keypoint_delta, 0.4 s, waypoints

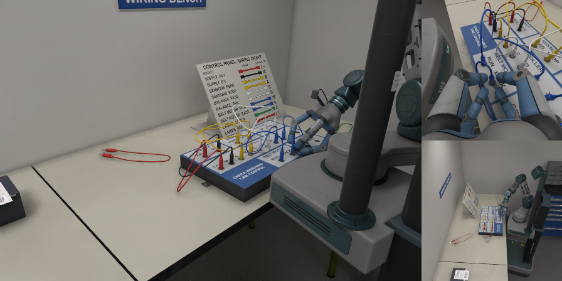R 276 422 916, -70 67 -26, 20 53 83, 27, tips 0 -23 158, 26 0 158, 0 22 157, -23 0 157. Base. Camera 1317, 0 41 91, 100 0 0

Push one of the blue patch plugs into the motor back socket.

R437451476597587539612555538t500503500i494500500m500498501r502500500 B500500500
